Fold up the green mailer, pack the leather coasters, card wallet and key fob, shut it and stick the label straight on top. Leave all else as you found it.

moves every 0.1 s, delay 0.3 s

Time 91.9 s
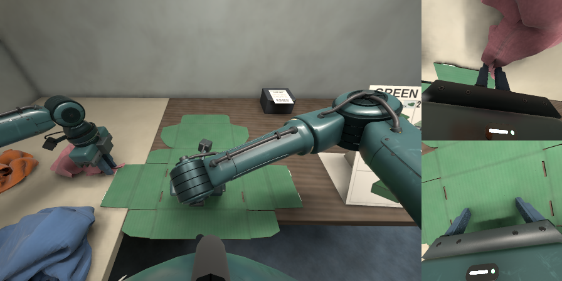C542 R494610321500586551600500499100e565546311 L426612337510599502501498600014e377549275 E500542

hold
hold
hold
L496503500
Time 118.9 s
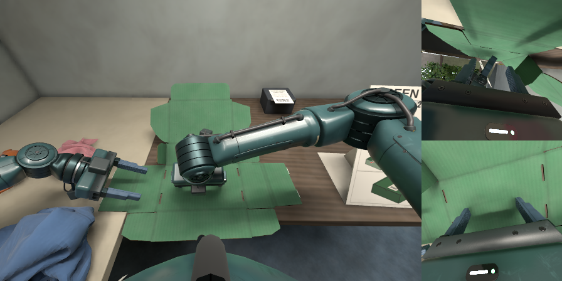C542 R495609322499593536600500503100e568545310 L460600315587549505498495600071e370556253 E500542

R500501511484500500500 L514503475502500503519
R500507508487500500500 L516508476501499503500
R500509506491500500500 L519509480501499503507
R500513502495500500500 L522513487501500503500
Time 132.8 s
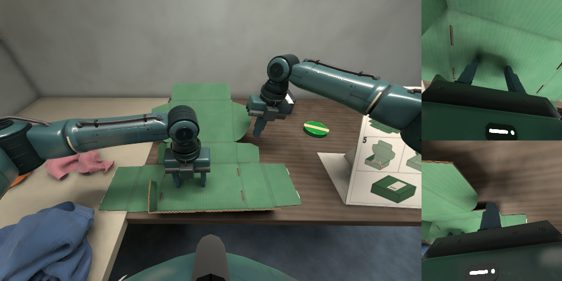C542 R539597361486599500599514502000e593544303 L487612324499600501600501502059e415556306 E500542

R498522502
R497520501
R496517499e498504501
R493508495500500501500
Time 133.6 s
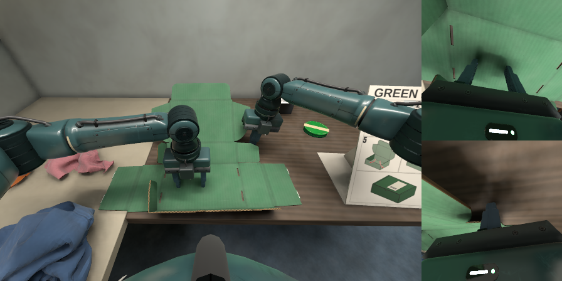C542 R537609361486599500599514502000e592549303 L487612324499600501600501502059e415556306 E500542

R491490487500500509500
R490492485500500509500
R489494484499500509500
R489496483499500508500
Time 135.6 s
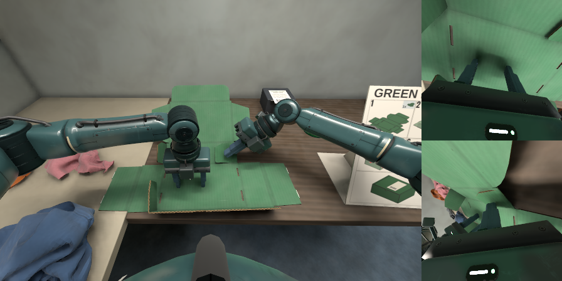C542 R514605347430571499571570502000e603564293 L487612324499600501600501502059e414556306 E500542

R531483492500500480500
R536485484498500484500
R538488473495499488500
R531492462494499490500e522485482
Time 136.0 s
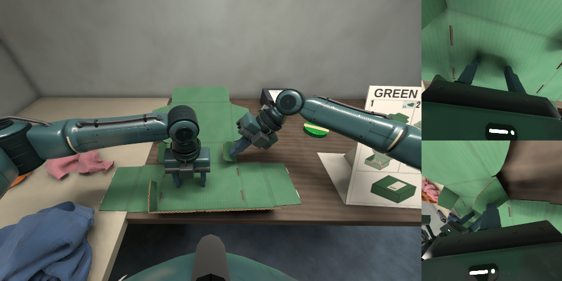C542 R519600344444583499583556502000e605556294 L487612324499600501600501502059e415556306 E500542

R521495454494499490500e519487483
R512498449494498490500e513490487
R506499448493498491500
R504499447493499491500
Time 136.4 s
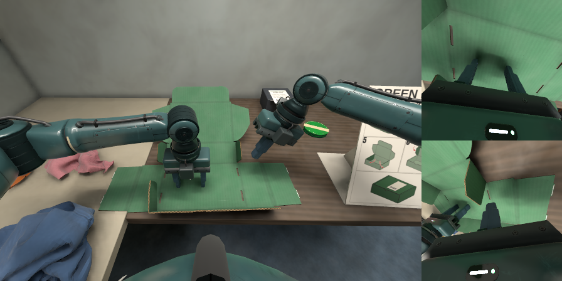C542 R533595335460591496591540500000e613549288 L487612324499600501600501502059e414556306 E500542

R504500447494499491500
R504500447494499490500
R504500450494499491500
R502500469495499494500
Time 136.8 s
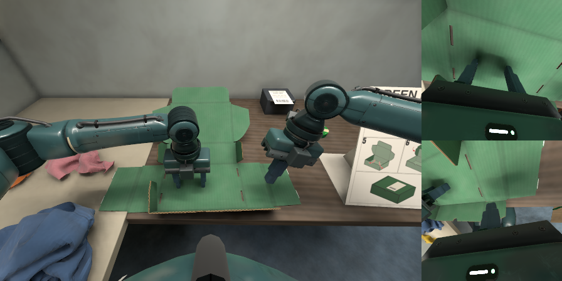C542 R538594311475596487597526499000e618546283 L487612324499600501600501502059e415556306 E500542

R501500489
hold
hold
R499513502500499501500e499503500
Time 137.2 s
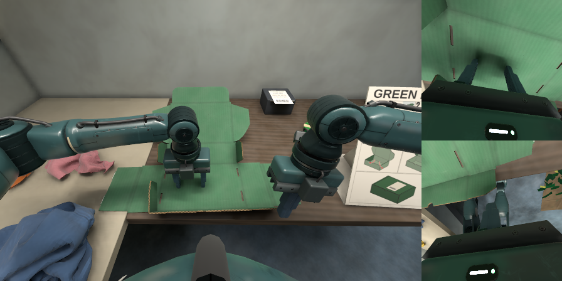C542 R540594292486597480599514499000e619545282 L487612324499600501600501502059e415556306 E500542

R499525503e499506500
R499529505e498510501
R497524507500499501500
R492512513500500504500
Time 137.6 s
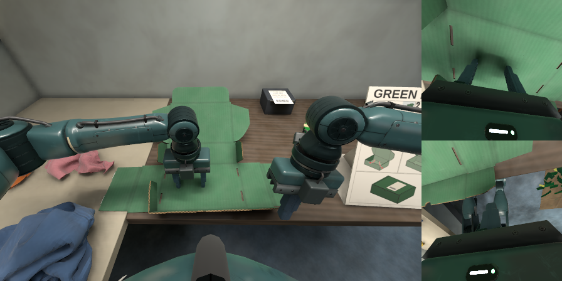C542 R539595291487597479599514499000e619545282 L487612324499600501600501502059e415556306 E500542

R488499520500501507500
R486493524504502509500
R487495524507502510500
R486496524509502511500
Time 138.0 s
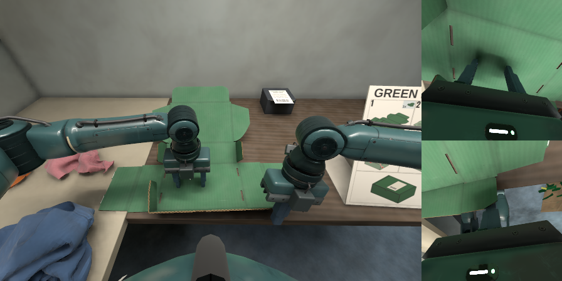C542 R538604294484596479599516500000e618549283 L487612324499600501600501502059e415556306 E500542

R485496524509501512500
R484496523508501513500
R482496521507501514500
R480498515505501514500
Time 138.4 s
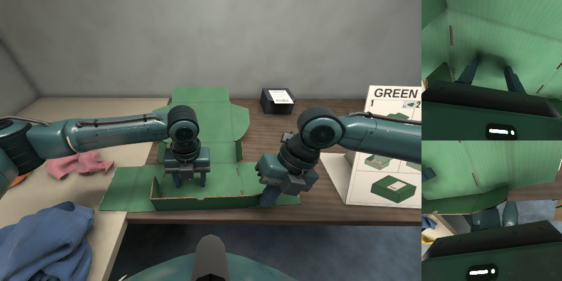C542 R532601304470595487595530500000e618549283 L487612324499600501600501502059e414556306 E500542

R478501508503501515500
R474505501502501516500
R475509493500500515500
R481510487500500515500
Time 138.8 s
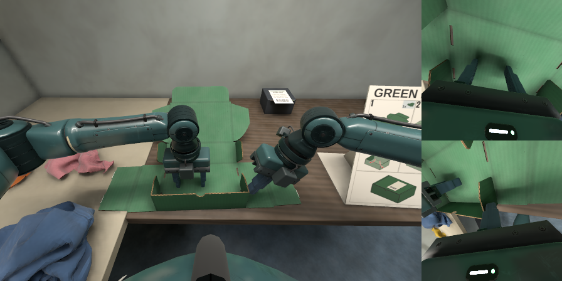C542 R526600311453588496588547502000e619552281 L487612324499600501600501502059e414556306 E500542

R487509486500500514500
R493506491500500509500
R499502499499500502500
R507496509499500492500e497489509
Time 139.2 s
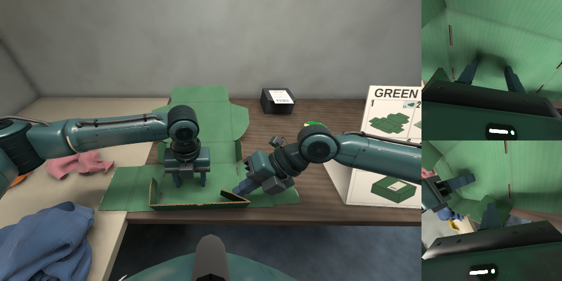C542 R516602309435576498576565503000e620558278 L487612324499600501600501502059e415556306 E500542

R516491517500500484500
R525488518501500480500
R527489514500500480500
R518493508500500487500
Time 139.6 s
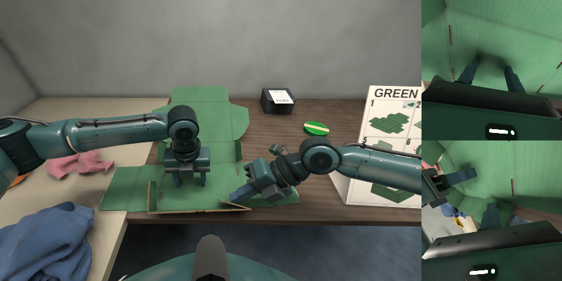C542 R515603307432573498573568503000e620559277 L487612324499600501600501502059e414556306 E500542

R507498504
hold
hold
hold
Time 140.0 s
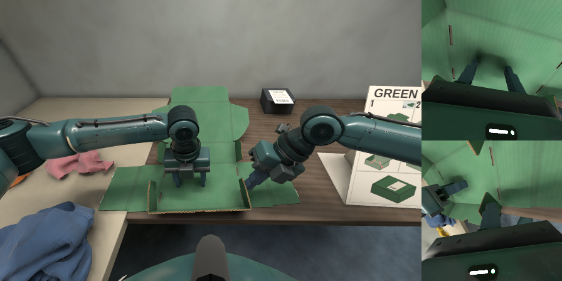C542 R524599313452587499587548503000e619552281 L487612324499600501600501502059e415556306 E500542

hold
hold
R500502500
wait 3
R510501506
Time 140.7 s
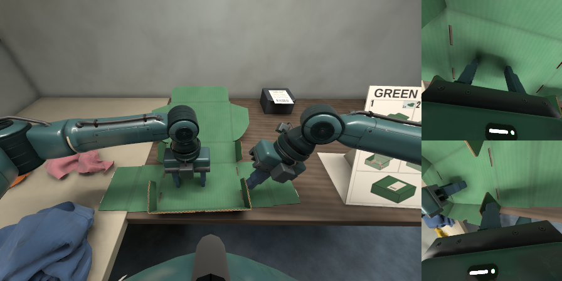C542 R525599313453588499588547503000e619552281 L487612324499600501600501502059e415556306 E500542

R520502510500500498510
R526503513500501495509
R525503513500500491521
R525503513500500489500
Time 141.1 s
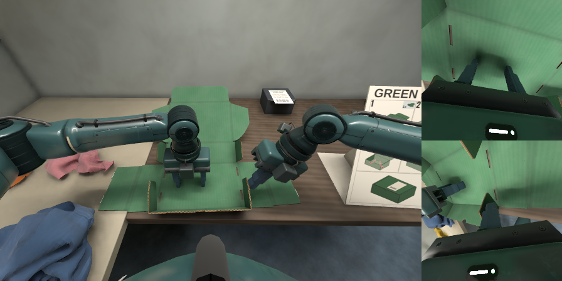C542 R528599314453588499588547503000e619552281 L487612324499600501600501502059e415556306 E500542

R524503512500500489522
R525504511500501490500
R525505511500500489516
R525506511500500489500e498493503
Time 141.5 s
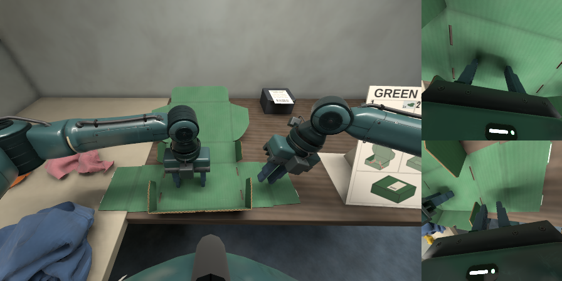C542 R538600319465594499594535503025e621550279 L487612324499600501600501502059e415556306 E500542

R525506511500500489500
R525508510500500490500
R523510509500500490500
R517517507500501492500
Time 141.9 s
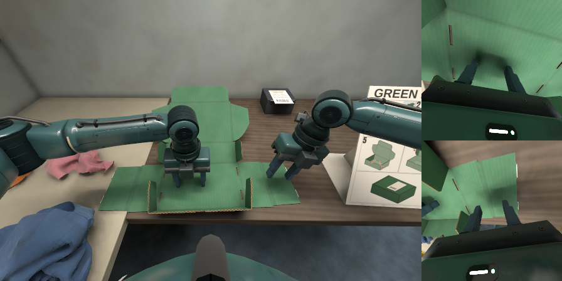C542 R549602323479598499598521503046e621548279 L487612324499600501600501502059e415556305 E500542

R510521505500500495500
R504515503500500498500
R501506502
hold
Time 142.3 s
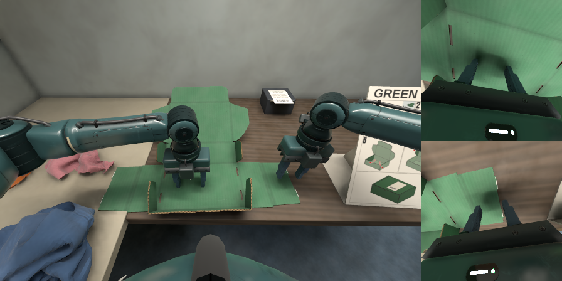C542 R557607326492600499600508502046e620548280 L487612324499600501600501502059e415556306 E500542

hold
R500504501 L501513499
R499508501 L501513500
R499511501
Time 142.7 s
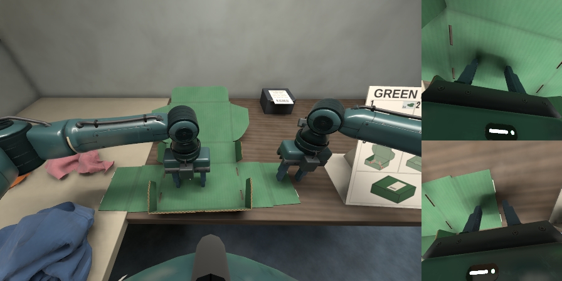C542 R558610327493600500600507503046e620549280 L487612324499600501600501502059e415556306 E500542

R499510501 L502513501
R499507501500499500500
R499507501500499500500
hold
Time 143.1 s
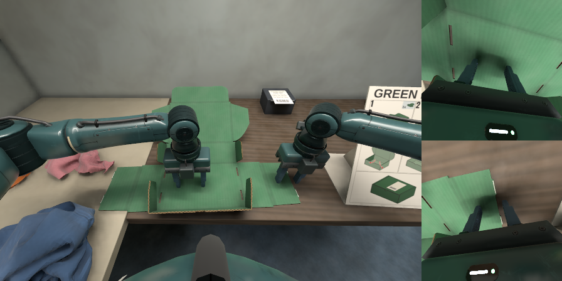C542 R558612327493600500600507502045e620550280 L487612324499600501600501502059e415556306 E500542

hold
R496505501
R493504501
R489502501
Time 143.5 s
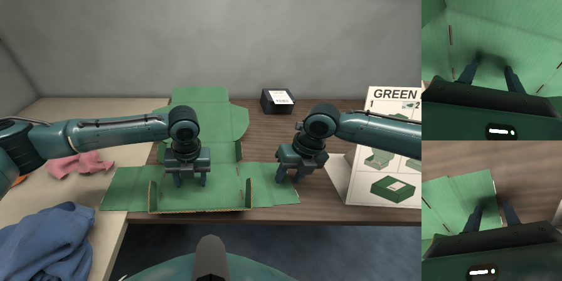C542 R558612327494600500600505503046e620550281 L488612324499600500600501502059e415556306 E500542

R488501500
hold
R496501501
hold
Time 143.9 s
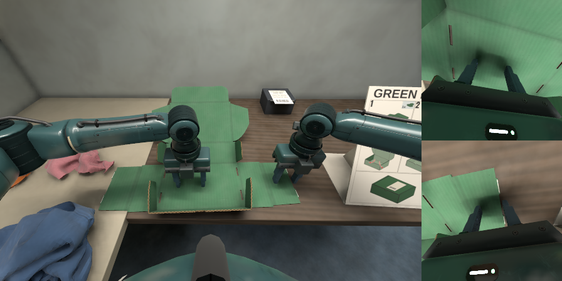C542 R555612326495600500600505503046e619550282 L487612324499600500600501502059e415556306 E500542

hold
R496499501
R496498501
R496497501
R497497501
R499498501
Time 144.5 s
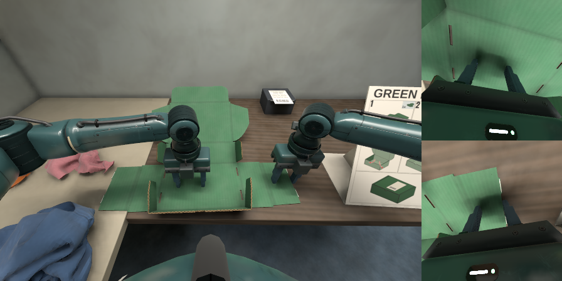C542 R555612326495600500600505503047e618550282 L487612324499600500600501502059e415556306 E500542

R502501501
R502504501
R501507501
R497505501
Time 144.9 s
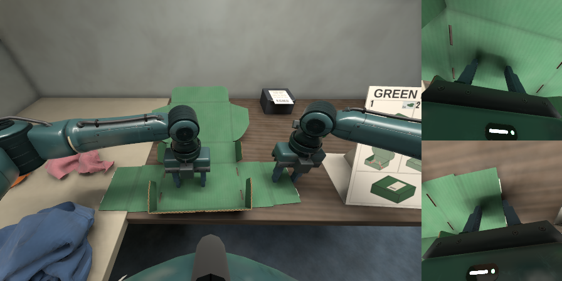C542 R555611326494600500600506503046e618550282 L487612324499600500600501502059e415556306 E500542

R494502501
R494499501
R495496501500500501500
R495492501502500502500
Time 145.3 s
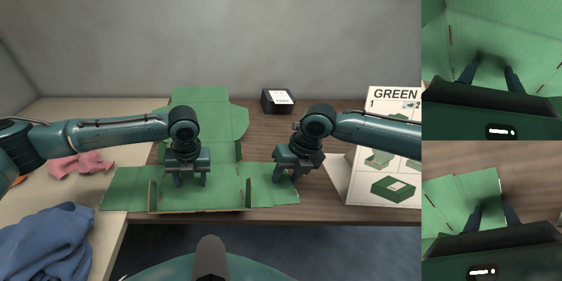C542 R555612326494600500600506503046e619551282 L487612324499600500600501502059e415556306 E500542

R495490501504500502500e502494498
R493488501506500502500e502492498
R492486501508499502500
R489484501510499503500
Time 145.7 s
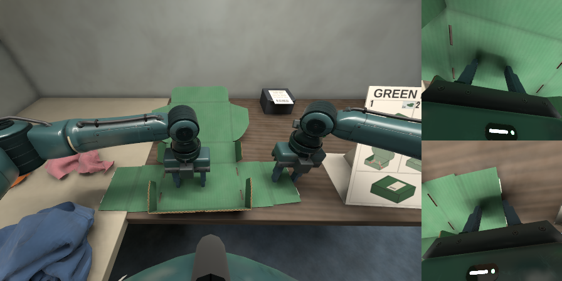C542 R555610326494600502600506503047e618550282 L487612324499600500600501502059e415556306 E500542

R487483500511499504500
R485483500511499506500
R483484500509499507500
R480485500506498508500
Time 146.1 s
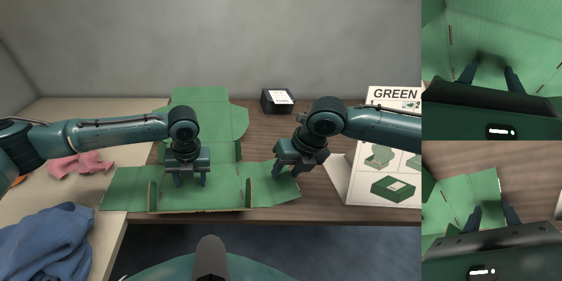C542 R553604326493599514600506504047e620547280 L487612324499600500600501502059e415556306 E500542

R479487500502498507500
R478491500500498507500
R477495500499498507500
R477499500499498507500
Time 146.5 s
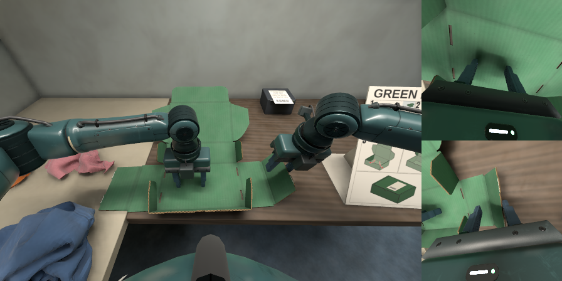C542 R546597326485595526599514507046e622546278 L487612324499600500600501502059e415556306 E500542

R478502501500498507500
R479506500500498507500
R481508500499498507500
R484510500499498506500e496504504
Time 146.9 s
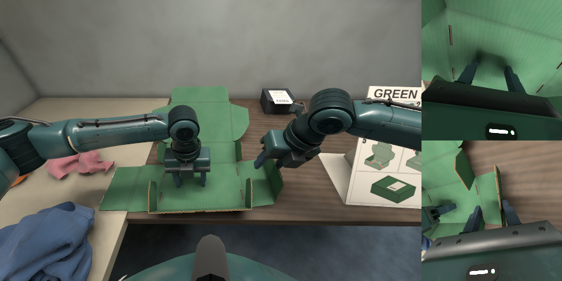C542 R537594325476594525597523509046e619546281 L487612324499600500600501502059e415556306 E500542

R486512501500499505500
R487514501
R488514501
R492509501
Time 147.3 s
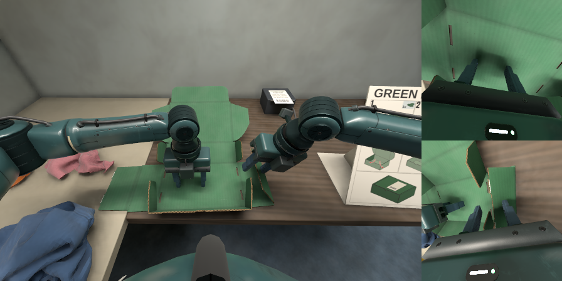C542 R530597325467591524594531512046e618549284 L487612324499600500600501502059e415556306 E500542

hold
hold
hold
R511495502497501496500
